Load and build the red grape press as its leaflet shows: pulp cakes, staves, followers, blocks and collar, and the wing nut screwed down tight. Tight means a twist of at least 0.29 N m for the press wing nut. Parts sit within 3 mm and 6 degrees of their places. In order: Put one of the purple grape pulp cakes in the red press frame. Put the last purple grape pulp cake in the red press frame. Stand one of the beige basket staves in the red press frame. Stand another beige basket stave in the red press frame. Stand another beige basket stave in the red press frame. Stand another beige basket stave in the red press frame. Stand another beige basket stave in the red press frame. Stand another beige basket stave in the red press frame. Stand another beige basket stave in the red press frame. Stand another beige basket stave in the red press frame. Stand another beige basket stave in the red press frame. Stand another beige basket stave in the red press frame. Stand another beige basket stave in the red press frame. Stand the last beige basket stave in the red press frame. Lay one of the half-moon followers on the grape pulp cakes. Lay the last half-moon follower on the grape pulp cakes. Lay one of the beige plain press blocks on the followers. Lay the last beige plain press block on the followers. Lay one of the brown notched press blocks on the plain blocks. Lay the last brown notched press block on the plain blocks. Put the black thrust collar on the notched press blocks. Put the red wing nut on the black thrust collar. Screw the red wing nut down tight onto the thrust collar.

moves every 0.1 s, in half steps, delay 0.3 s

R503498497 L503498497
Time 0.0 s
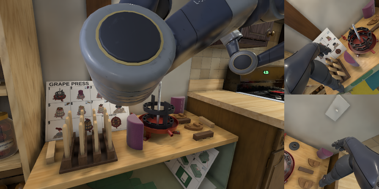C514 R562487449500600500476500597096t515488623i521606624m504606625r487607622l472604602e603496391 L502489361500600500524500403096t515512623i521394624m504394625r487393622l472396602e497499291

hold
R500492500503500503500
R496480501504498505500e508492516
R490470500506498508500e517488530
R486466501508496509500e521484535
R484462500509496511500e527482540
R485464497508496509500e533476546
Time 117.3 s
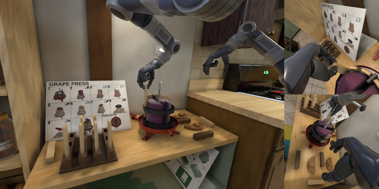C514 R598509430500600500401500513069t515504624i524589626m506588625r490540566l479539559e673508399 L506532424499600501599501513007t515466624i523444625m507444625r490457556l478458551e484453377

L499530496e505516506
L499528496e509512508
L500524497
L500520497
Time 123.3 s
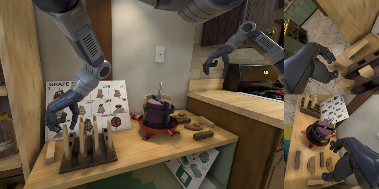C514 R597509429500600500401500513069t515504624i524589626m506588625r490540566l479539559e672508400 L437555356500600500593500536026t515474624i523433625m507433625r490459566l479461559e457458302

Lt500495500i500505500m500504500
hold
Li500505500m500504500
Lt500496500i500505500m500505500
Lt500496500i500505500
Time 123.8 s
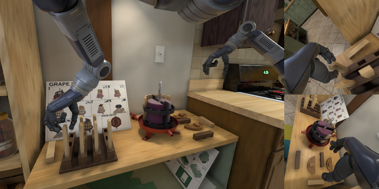C514 R597509430500600500401500513069t515504624i524589626m506588625r490540566l479539559e672508400 L437555356500600501593500536019t515470624i523436625m507436625r490459566l479461559e457458302

Lt500496500i500505500m500505500
Lt500496500i500505500m500505500
Lt500501500i500501500m500505500
Lt500496499i500503499m500501499
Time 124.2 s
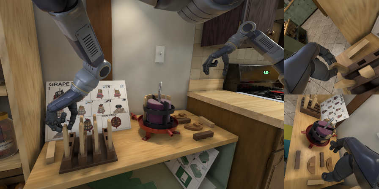C514 R597509429500600500401500513069t515504624i524589626m506588625r490540566l479539559e672508400 L437555356500600501593500536011t515467624i523442626m507441625r490459566l479461559e457458302

Lt501488496i499505498m499503498r500500498l500500498
Lt502480493i499508497m499505497r500500497
Lt502480493i498509497m499507497l501500497
L502484499i498510496m500508496r500500497
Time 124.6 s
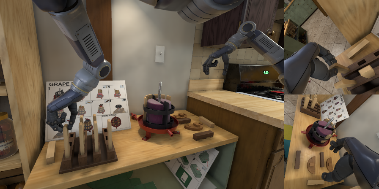C514 R597509429500600500401500513069t515504624i524589626m506588625r490540566l479539559e672508400 L437555356500600501593500536009t515466625i524443626m507442625r490459566l479461559e457458302

L502460499r500500497l501499497
L502430499
L503406497r500500497l500500498e516436484
L503394497r500500497l500500498e520442473
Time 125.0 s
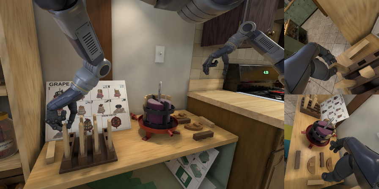C514 R597509430500600500401500513069t515504624i524589626m506588625r490540566l479539559e672508400 L437551356500600501593500536007t515465624i524443626m507442625r490460562l480461556e457456301

L503392500e519474461
L504392499r500499497l500499498e516506453
L507390502e512506464
L523402512499504498500e504506486
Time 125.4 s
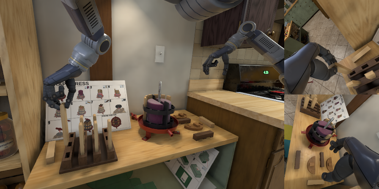C514 R597509430500600500401500513069t515504624i524589626m506588625r490540566l479539559e672508399 L437530356500600501593500536007t515465624i524443625m507443625r490460559l479460553e461445294

L553422529499512498500e493510511
L575448544500516500500r499499499l500499499e485506536
L590476553500518500500e476512556
L594492555500518500500
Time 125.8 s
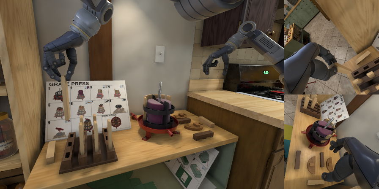C514 R597509429500600500401500513069t515504624i524589626m506588625r490540566l479539559e672508399 L442509359500600500595500532007t515465624i524443625m507443625r491459557l479459552e463446290

L597498555500518500500
L597500555500520500500e479518597
L596500553499520498500e486522605
L596500553499520498500e495522613
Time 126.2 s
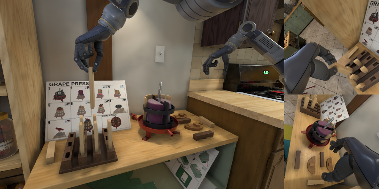C514 R597509430500600500401500513069t515504624i524589626m506588625r490540566l479539559e672508399 L462505371499600500598501519007t515465624i524444625m507443625r490458556l478458551e458448305

L597500555502520499500e507510616
L597500555502520499500e520492616
L594498555500518500500e532478614
L594498555500518500500e545464608
